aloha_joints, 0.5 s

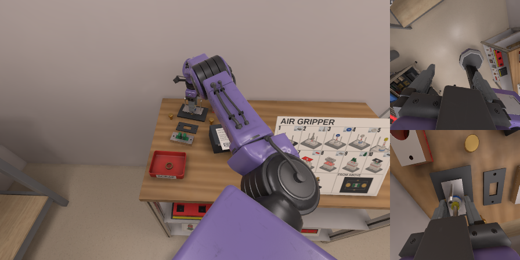R joints 105 27 -24 47 38 -69 132, 548 -585 55, 0 0 -100, -42 91 0, 45. L joints 170 -8 -42 82 53 -118 1, 403 427 509, 0 0 -100, 0 -100 0, 94. Torso joints 808. Base. Head -50 49. Camera 99 -59 670, 42 -50 -76, -77 -64 0
[2.962, -0.147, -0.727, 1.426, 0.925, -2.062, 0.010, 1.00, 1.835, 0.476, -0.418, 0.815, 0.666, -1.208, 2.305, 0.47, 0.808, 0.000, 0.000, 0.000, -0.878, 0.864]

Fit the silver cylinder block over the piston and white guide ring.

[2.963, -0.147, -0.727, 1.426, 0.925, -2.062, 0.010, 1.00, 1.888, 0.468, -0.437, 0.859, 0.657, -1.211, 2.301, 0.47, 0.808, 0.000, 0.000, 0.000, -0.875, 0.864]
